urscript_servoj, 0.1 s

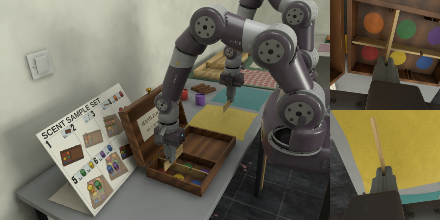R joints 17 8 32 124 0 16 -100, 312 -267 124, 1 0 -100, 99 -14 1, 3. L joints -4 29 31 96 0 23 -94, 433 163 71, 0 0 -100, -99 14 0, 3. Torso joints 719. Base. Camera 113 870 650, 38 -81 -45, -92 -39 -6
servoj([0.3031, 0.1422, 0.5588, 2.1589, 0.0052, 0.2725, -1.7416]) # right
rq_move(246) # right
servoj([-0.0674, 0.5043, 0.5492, 1.6784, 0.0025, 0.4048, -1.6454]) # left
rq_move(246) # left
set_torso([0.719])
set_base([0.000, 0.000, 0.0000])

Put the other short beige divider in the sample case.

rq_move(255) # right
servoj([-0.0674, 0.5100, 0.5528, 1.6762, 0.0020, 0.3978, -1.6451]) # left
rq_move(255) # left
set_base([0.000, 0.000, 0.0001])
